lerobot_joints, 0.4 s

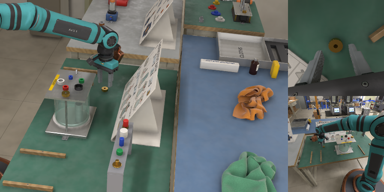R joints -23 7 108 0 64 -19, 649 244 808, 1 0 -100, -66 75 -1, 47. Camera 334 -1427 1841, 24 80 -54, 97 -24 7
{"j1.pos": -22.7, "j2.pos": 6.9, "j3.pos": 108.1, "j4.pos": -0.5, "j5.pos": 64.5, "j6.pos": -18.5, "grip.pos": 42}

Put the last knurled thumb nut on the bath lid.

{"j1.pos": -22.4, "j2.pos": 7.4, "j3.pos": 109.0, "j4.pos": 0.0, "j5.pos": 63.4, "j6.pos": -19.4, "grip.pos": 42}
